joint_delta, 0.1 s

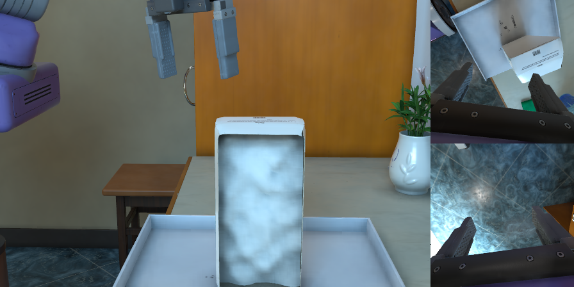R joints -37 38 -7 94 -15 60 41, 427 46 341, 0 0 -100, 0 100 0, 94. L joints 38 24 -2 84 -26 59 -61, 371 548 301, -7 12 -99, 55 83 6, 94. Torso joints 238. Camera 1126 620 385, -97 -6 -24, -6 100 -1

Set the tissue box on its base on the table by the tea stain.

L501521505478466496430500
